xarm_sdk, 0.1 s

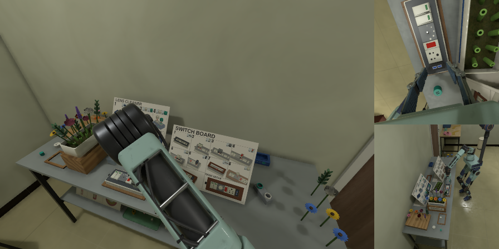R 543 282 863, 0 1 -100, 90 -44 0, 61. Base. Camera 7 123 1536, 81 -11 -57, -14 -99 0
arm.set_servo_cartesian([543.1, 281.7, 862.7, -179.8, -0.4, 64.0])
arm.set_gripper_position(375)
base.move(0.0, 0.0, 0.0)

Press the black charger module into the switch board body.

arm.set_servo_cartesian([543.1, 281.8, 862.7, -179.8, -0.4, 64.0])
